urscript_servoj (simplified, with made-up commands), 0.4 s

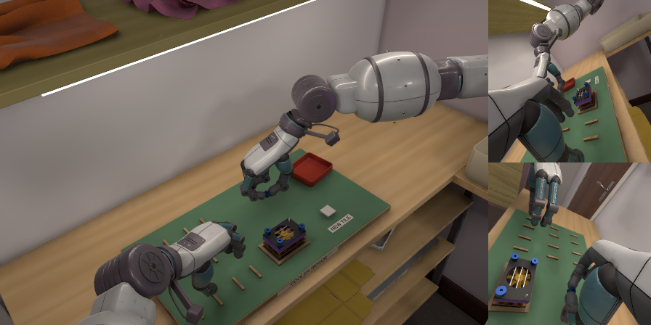R joints 88 41 -81 99 81 -51 -14, 696 -30 89, -1 0 -100, 38 93 0, 1, tips 24 43 132, 27 71 135, 9 56 79. L joints 50 61 -45 112 101 -44 -47, 597 174 95, 11 -32 -94, -30 89 -34, 62, tips 21 -16 153, 33 -99 155, 9 -99 155. Torso joints 502. Base. Camera 135 471 799, 61 -48 -63, -64 -77 -3
right: servoj([1.5303, 0.7126, -1.4185, 1.7278, 1.4181, -0.8850, -0.2371])
right: rq_move(254)
right: set_thumb([0.024, 0.043, 0.132])
right: set_index([0.027, 0.071, 0.135])
right: set_middle([0.009, 0.056, 0.079])
left: servoj([0.8742, 1.0609, -0.7794, 1.9613, 1.7575, -0.7673, -0.8271])
left: rq_move(121)
left: set_thumb([0.021, -0.016, 0.153])
left: set_index([0.033, -0.099, 0.155])
left: set_middle([0.009, -0.099, 0.155])
set_torso([0.502])
set_base([0.000, 0.000, 0.0000])

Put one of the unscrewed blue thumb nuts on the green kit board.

right: servoj([1.5121, 0.6736, -1.4306, 1.6584, 1.2933, -0.8375, -0.0838])
right: rq_move(255)
right: set_thumb([0.025, 0.046, 0.131])
right: set_index([0.028, 0.067, 0.134])
left: servoj([0.8731, 1.0602, -0.7796, 1.9600, 1.7586, -0.7671, -0.8286])
left: set_thumb([0.022, -0.016, 0.153])
left: set_index([0.033, -0.099, 0.154])
left: set_middle([0.009, -0.100, 0.155])
set_base([0.000, 0.000, -0.0004])
